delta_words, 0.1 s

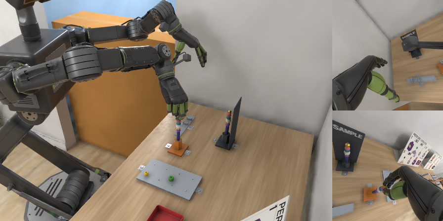R 39 572 825, 1 100 0, 47 -1 -88, 5, tips 14 37 125, 23 57 126, 6 56 125, -10 40 66, -21 39 60. L 85 469 1043, 0 100 0, -99 0 14, 96, tips 15 12 123, 21 -106 124, 4 -106 125, -13 -107 122, -28 -104 102. Base. Camera 1515, -1 56 83, 100 1 0

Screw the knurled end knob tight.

R left 1 down 1 away 2 cw 28 close 5t504515495i498488496m501497499r500500500l500500500 L right 0 tipaway 0 B500500500
